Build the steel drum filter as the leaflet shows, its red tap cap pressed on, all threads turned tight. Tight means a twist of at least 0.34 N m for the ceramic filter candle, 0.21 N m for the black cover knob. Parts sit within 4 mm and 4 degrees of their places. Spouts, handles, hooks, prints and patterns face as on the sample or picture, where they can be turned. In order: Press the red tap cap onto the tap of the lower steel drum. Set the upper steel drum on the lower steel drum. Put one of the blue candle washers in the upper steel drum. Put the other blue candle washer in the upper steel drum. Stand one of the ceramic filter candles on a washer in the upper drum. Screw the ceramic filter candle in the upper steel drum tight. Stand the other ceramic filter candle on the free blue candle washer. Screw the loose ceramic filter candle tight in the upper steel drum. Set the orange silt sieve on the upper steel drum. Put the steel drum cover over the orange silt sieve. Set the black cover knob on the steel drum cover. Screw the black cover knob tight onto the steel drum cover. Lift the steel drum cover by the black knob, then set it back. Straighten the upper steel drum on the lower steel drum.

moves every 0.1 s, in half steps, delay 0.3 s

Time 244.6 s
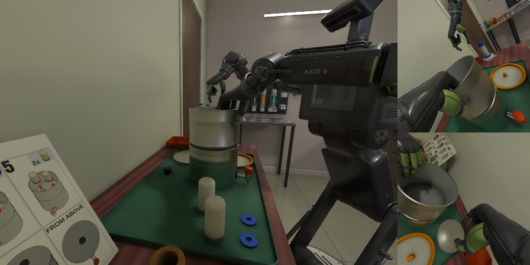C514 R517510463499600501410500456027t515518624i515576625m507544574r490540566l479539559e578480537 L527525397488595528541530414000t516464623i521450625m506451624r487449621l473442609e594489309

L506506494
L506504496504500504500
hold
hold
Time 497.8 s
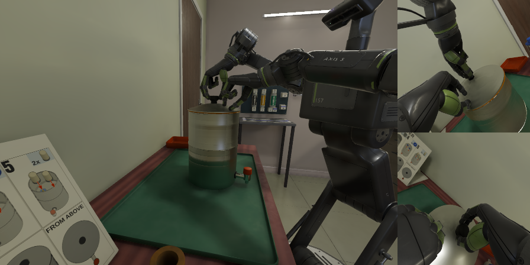C514 R512504416499600500401499512029t514525624i524568625m506571625r490542556l478542551e552453490 L524512400459587528572550452004t516467624i516440625m506456575r490460566l478461560e596494308

hold
R502502502500520498500
R502504502500540498500e497488464
R504504502500546500500
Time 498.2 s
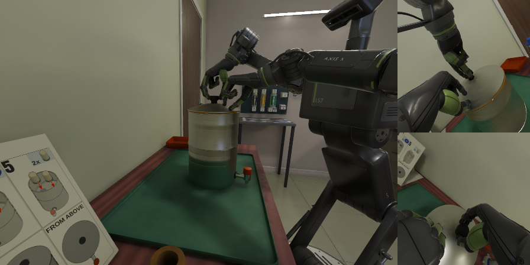C514 R512504416499600501401498515029t515525624i524568625m506571625r490543556l478542551e551452488 L524511400459587528572550452004t515467625i516440625m506456575r490460566l478461560e596494308

R504502502500544500500
R504502502500528500500 Lt499507501
hold
hold
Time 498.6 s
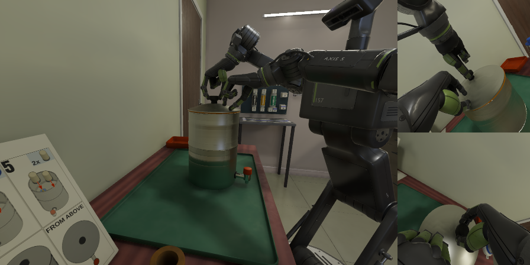C514 R512504416499600500409499540029t515526624i524568625m506571625r490543556l478542551e551450482 L524511400459587528572550452004t516467625i516440625m506456575r490460566l478461560e596494308

Rt501514497i499494499m500490498
R504500502t500505499i500498499m500497499
R504498502500498498500t500499500i500501500m500501500
R504498502500492498500t500497500i500503500m500503500
R504498502500474500500t500495500i500505500m500504500
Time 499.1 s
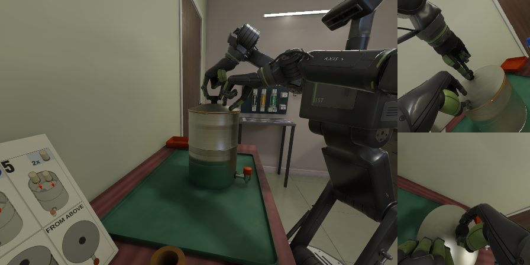C514 R512504416499600500412499548029t515525624i524568625m506571625r490543556l478542551e551450479 L524511400459587528572550452004t515467624i516440625m506456575r490460566l478461560e596494308

R504498500500452500500t499492500i500507500m500506500r500500503l500499504 Lt498507501
R502498502500428500500i500507500m500506500r500499504l500499503e508514562
R500498502500412500500t500496500i500504500m500501500r500498507l501498506
R502498502500402500500i500501500r500499504l500500503
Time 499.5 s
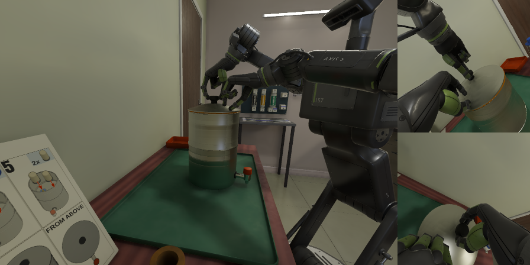C514 R512504416500600500408499539036t515523624i524572625m507575625r490543556l478542551e551450482 L524511400459587528572550452004t515467624i516440625m506456575r490460566l478461560e596494308

R502498500500396500500r500500504l500500503e510544576
R502498500498398500500r500500502l500500502
R502496500498404500500r500500502
R500498500498410500500r500500502 Lt500506502
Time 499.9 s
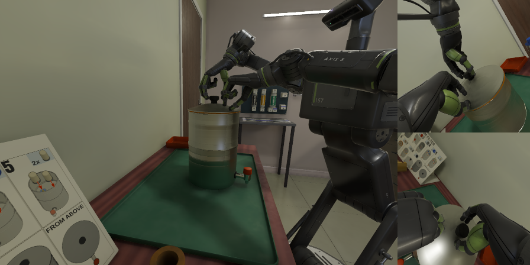C514 R512504416500600501402500479047t515516624i524578625m507578625r490541562l478540556e552456497 L524512400459587528572550452004t514467624i516440625m506456575r490460566l478461560e596494308

R502498500500410500500r500500502l501500501e490536504
R502498500500416502500r500499501
R502498498498426502500r500499501 Lt500506501
R502500500498448500500t500512500i500489500m500488500l500499501 Lt500506501
